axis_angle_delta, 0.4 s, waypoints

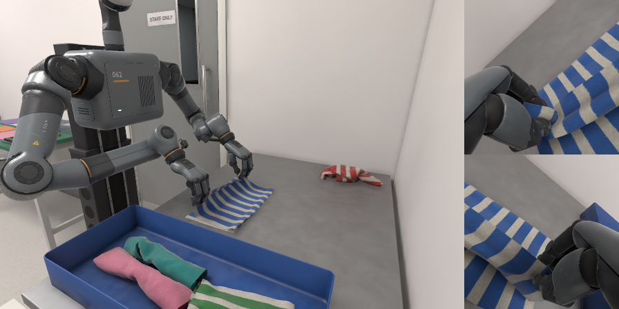R 415 -50 866, 8 0 -100, 100 -5 8, 0, tips 17 46 120, 24 57 125, 6 55 123, -13 52 121. L 443 183 864, 7 0 -100, -100 6 -7, 0, tips 18 -47 120, 24 -57 124, 6 -56 124, -13 -53 121. Base. Camera 855 -632 1260, -46 83 -32, 88 48 0

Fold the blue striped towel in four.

right position: -0.9 -0.1 -1.4; rotation: -0.03 -0.99 0.15 10.4; thumb: 0.2 1.3 -0.6; index: -0.1 -1.3 -0.6; middle: 0.0 -0.4 -0.1; ring: 0.0 0.0 0.0
left position: -1.5 0.2 -1.5; rotation: -0.05 -0.99 0.15 10.9; thumb: 0.2 -1.2 -0.5; index: -0.1 1.2 -0.5; middle: 0.0 0.5 -0.2; ring: 0.0 -0.1 0.0
base: 0.0 0.0 0.0
